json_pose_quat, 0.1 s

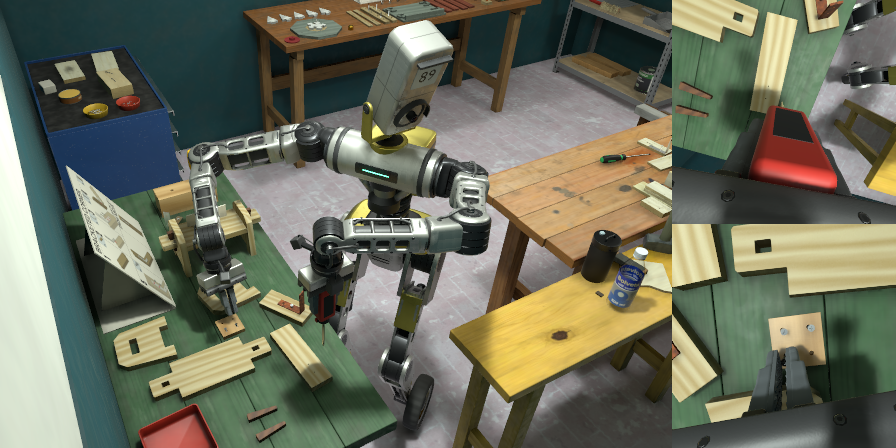R 462 -241 871, 14 27 -95, 89 -46 0, 6. L 482 40 1047, -4 -8 -100, -88 48 0, 42. Base. Camera 1275 452 1988, -70 -34 -63, -45 90 1
{"right": {"position": [0.462, -0.241, 0.871], "rotation": [0.081, -0.843, -0.515, -0.133], "gripper": 0.006}, "left": {"position": [0.482, 0.040, 1.047], "rotation": [0.038, 0.508, -0.860, 0.022], "gripper": 0.042}, "base": [0.000, 0.000, 0.000]}

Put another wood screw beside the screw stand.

{"right": {"position": [0.462, -0.241, 0.860], "rotation": [0.069, -0.841, -0.517, -0.142], "gripper": 0.004}, "left": {"position": [0.482, 0.040, 1.048], "gripper": 0.032}}
